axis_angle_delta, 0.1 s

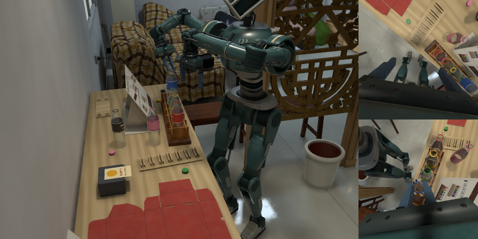R 281 -314 326, -2 52 -86, 100 4 0, 25. L 413 25 380, 0 0 -100, 0 -100 0, 110. Base. Camera 1314 1127 971, -52 -70 -48, -79 62 -4

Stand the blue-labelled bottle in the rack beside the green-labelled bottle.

right position: 0.0 0.0 -0.1; gripper: 2.0
left position: 0.0 0.0 0.0
base: 0.0 0.0 0.0
